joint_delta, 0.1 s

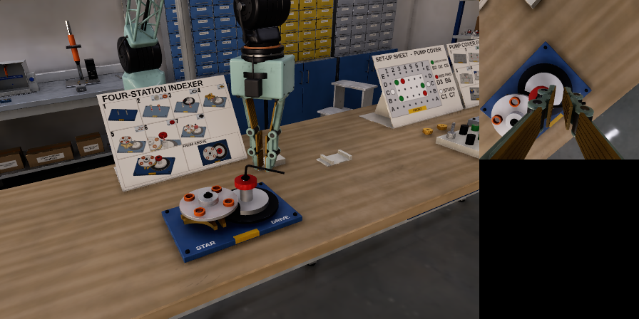R joints -10 40 97 -1 44 61, 821 141 146, -1 -1 -100, 77 64 -1, 16. Torso joints 100. Camera 1469 -189 494, -84 34 -43, 41 91 -6

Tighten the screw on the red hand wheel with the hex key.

R529513471508506405501
